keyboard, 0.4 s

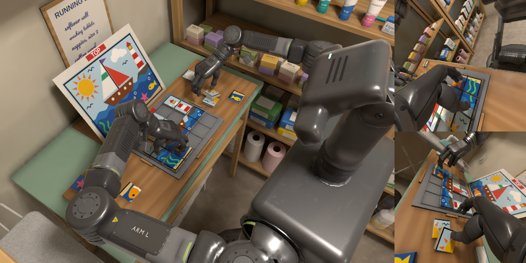R 35 829 821, -15 98 -12, -80 -19 -58, 55, tips 15 12 125, 24 82 126, 6 82 125, -10 40 66, -21 39 59. L -86 833 542, -7 100 -1, -96 -7 -26, 60, tips 15 -9 125, 24 -83 125, 6 -84 125, -10 -41 66, -21 -39 60. Base. Camera 911, 1 80 60, 100 -1 0

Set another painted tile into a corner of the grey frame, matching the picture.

R> d23 f7 w19 k4 q6 j5 z4 L> a1
